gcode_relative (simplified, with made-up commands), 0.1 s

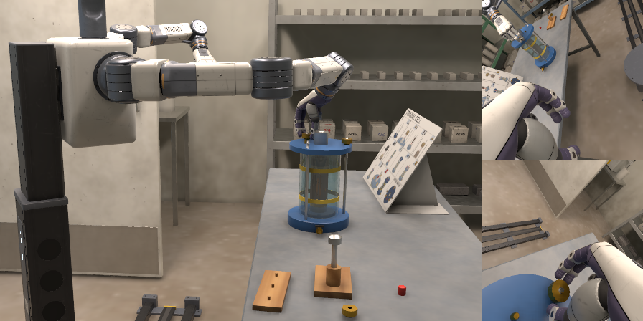R 615 -181 251, 0 0 -100, -1 100 0, 34, tips 15 22 124, 24 72 125, 6 71 126, -10 40 66, -21 39 60. L 564 456 332, 0 0 -100, 11 99 0, 39, tips 15 -20 125, 23 -73 125, 7 -74 125, -10 -40 66, -21 -39 59. Base. Camera -369 -1624 577, 46 86 -23, 88 -47 0

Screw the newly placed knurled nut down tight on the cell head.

T1 G91 G1 X0.0 Y0.0 Z0.0 A0.1 B0.0 C11.7 S34.7
T2 G91 G1 X0.0 Y0.0 Z0.0 A0.0 B0.0 C0.0 S38.7
